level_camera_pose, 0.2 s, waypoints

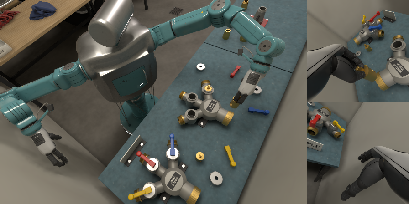R -468 637 163, 0 100 0, 47 0 -88, 96, tips 15 -12 123, 21 106 124, 4 106 125. L 293 636 361, 0 100 -1, 50 1 87, 6, tips 15 -35 124, 24 -57 125, 6 -55 125. Base. Camera 878, -11 86 50, 99 12 0
R383659291500600500547500412096t500500500i500500500m500500500 L573659340500600499550501587006t500500500i500500500m500500500 B500500500

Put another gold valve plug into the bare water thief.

L560659349500600500563500578000t501485495i498509497m500507497
